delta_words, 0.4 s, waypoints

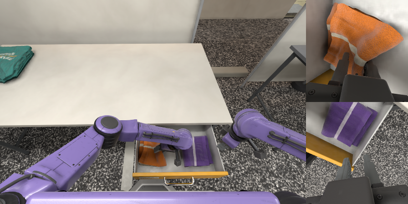R 313 592 191, 0 100 0, 76 0 65, 29. L 34 768 213, -50 87 -1, 87 50 1, 33. Base. Head 0 54. Camera 1452, 0 81 58, 100 0 0

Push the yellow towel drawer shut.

R right 0 tipaway 0 L right 18 up 25 tipright 1 open 3 B500500500 E500500
